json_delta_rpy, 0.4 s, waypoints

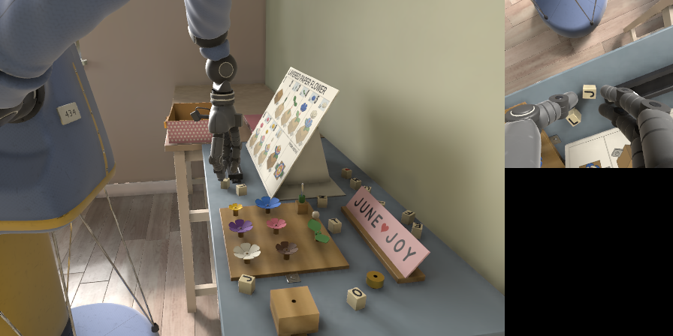R 511 17 857, 0 1 -100, 29 96 1, 32, tips 0 -29 177, 15 26 178, -15 26 178. Camera 590 -907 1235, -1 93 -38, 100 1 0

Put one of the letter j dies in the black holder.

{"arm": {"position": {"x": -1.4, "y": -0.7, "z": -28.9}, "rotation": {"roll": 0.1, "pitch": 0.1, "yaw": 0.9}, "grip": 0.22, "thumb": {"thumb_x": 0.0, "thumb_y": 0.2, "thumb_z": 0.0}, "index": {"index_x": 0.0, "index_y": 0.1, "index_z": 0.0}, "middle": {"middle_x": 0.0, "middle_y": 0.1, "middle_z": -0.1}}}
